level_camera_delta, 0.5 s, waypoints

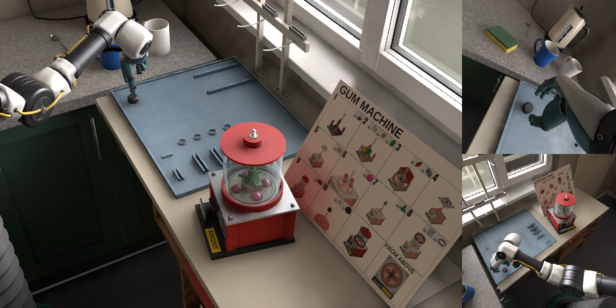R -279 896 1314, 0 100 -1, -28 0 96, 44, tips 15 17 124, 24 76 125, 6 76 125, -10 40 66, -21 39 59. Base. Camera 969, 0 66 75, 100 0 0

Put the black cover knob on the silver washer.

R500547501501500499501t500500500i500500500m500500500r500499500l499500500 B500500500
